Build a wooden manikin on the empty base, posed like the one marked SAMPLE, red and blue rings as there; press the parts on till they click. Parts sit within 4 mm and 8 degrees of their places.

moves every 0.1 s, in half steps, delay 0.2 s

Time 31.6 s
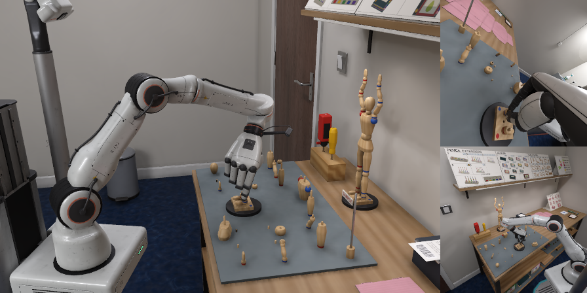C521 R515658554482598499474495403000t522553676i523576678m509564590r486561580l469559573e446567534

R498502498t501505499i501496499
Rt500502500i500499500
Rt500499500i500501500
Rt500499500
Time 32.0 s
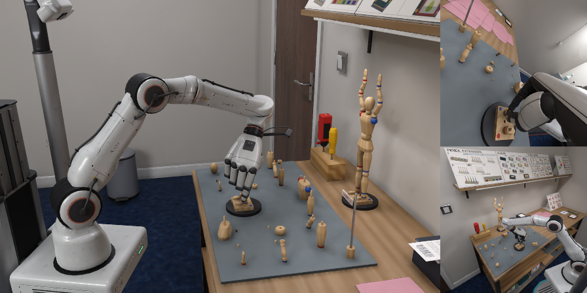C521 R515659554482598499474495403000t522553676i523576678m509564590r486561580l469559573e447567534

Rt500498500i500502500
Rt500498500i499503500
Rt501494500i499508500m500499502r500499502l500499502
Rt500494500i499508500m500501505r500500505l500500504
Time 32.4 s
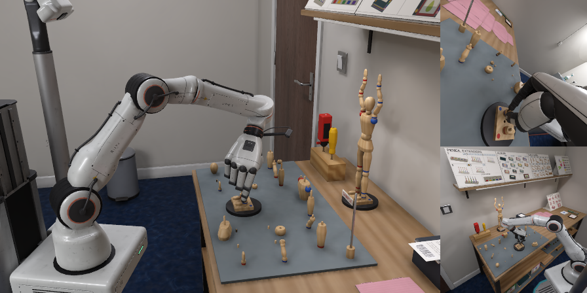C521 R515659554482598499474495403000t522551676i523578678m509564589r486561580l469559573e447567534

Rt500497500m500500507r500499506l501497507
Ri499503500m500496508r500499504l501499505
Rm500497507r500496506l502497505
Rm500500507r500497505l501498504
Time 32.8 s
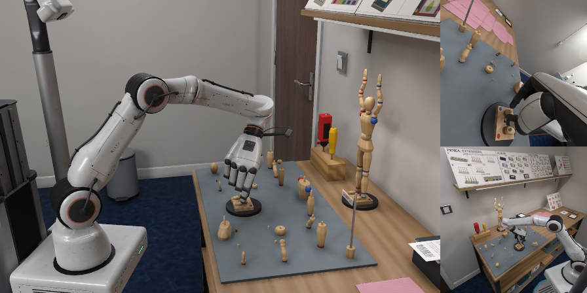C521 R515659554482598499474495403008t522546676i522586678m509564595r486561585l469558577e447567534

Rr500498505l501499503
Rr500500503l500500502
R498496500m499500502r500500502
R498494500
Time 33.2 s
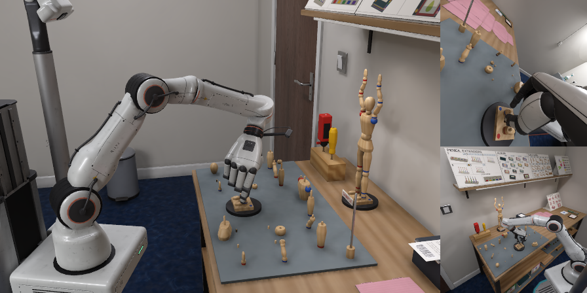C521 R515659554482598499474495403007t522546676i522587678m509562604r486557591l470555583e447567534

R498490498r500500501
R498478498
R498468498i501500500
R498468498
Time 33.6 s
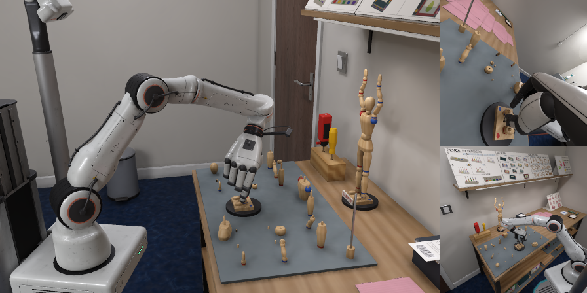C521 R515658554482598499474495403007t522546676i522587678m509562605r486557593l470555584e446567534

R498476498
R498486500
hold
hold
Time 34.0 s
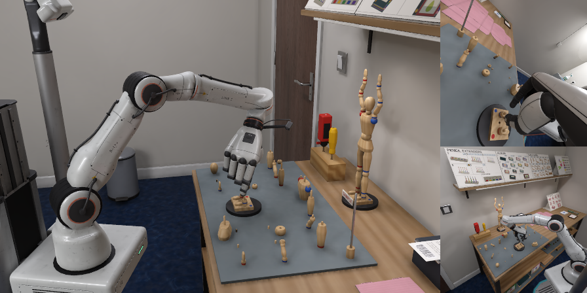C521 R515652554482598499474495403007t522546676i523587678m508562606r486557594l470555584e445565533

hold
hold
Rt499493502i500509503m499500506
Rt499475504i501527504m498505529
Rt499457503i506541503m498535559
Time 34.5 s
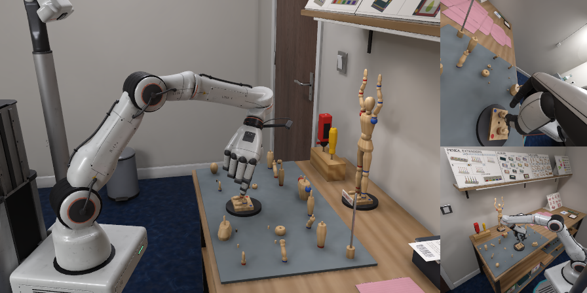C521 R515651554482598499474495403007t522546676i523587678m508562606r486557594l470555584e445566533

Rt501454498i509545497m500567559
Rt501465495i506530495m502576535
Ri505516496
Rm502522500
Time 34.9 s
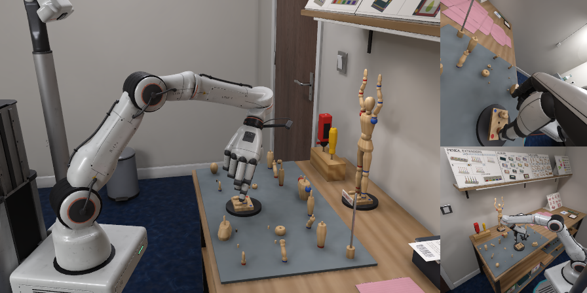C521 R515651554482598499474495403091t521503680i529632681m507598668r486557594l470555584e445566533

hold
Rm500503500
hold
Rt500503501i500499500m500499500
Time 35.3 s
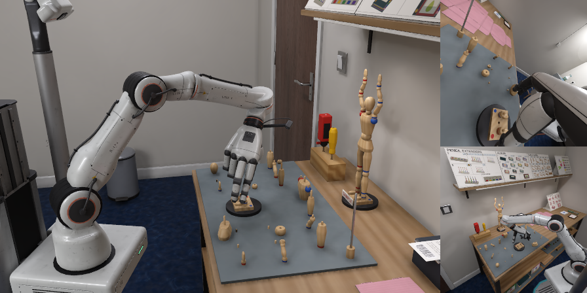C521 R515651554482598499474495403136t522485675i534647678m509648678r486557594l470555584e445566533

R502494502500496500500t500510501i500494500m500493500
R506488510500488498500t500515501i500490500m500488500
R516484524500478496500t500512500i500491499m500488500
R526480538500472496500t500510500i500490500m500488500
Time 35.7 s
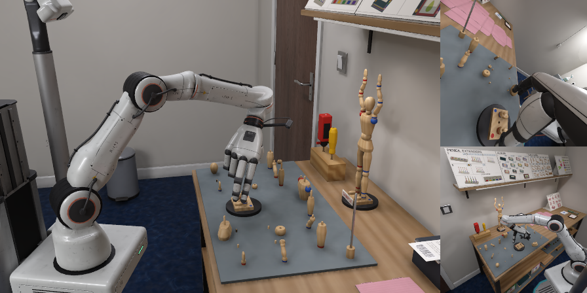C521 R515651555482598499477495403128t522493677i534641679m509644678r486557594l470555584e445566533

R530482546502468496500t500512500i500488500m500488500
R532486544502466494500t500513500i500488500m500488500
R532486544502464494500t500512500i500489500m500488500
R530486542502464494500t500510500i500488500m500488500
